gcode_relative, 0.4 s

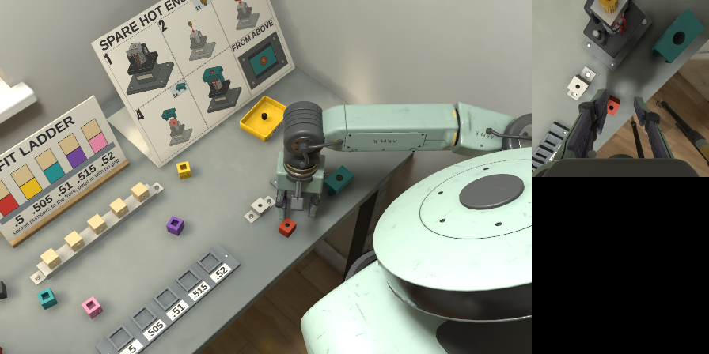R 521 -56 856, 0 0 -100, -65 -76 0, 44. Base. Camera 8 360 1919, 47 -31 -82, -55 -83 0

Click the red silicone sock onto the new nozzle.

G91 G1 X-1.4 Y19.3 Z0.3 A0.1 B0.2 C-27.3 S44.0
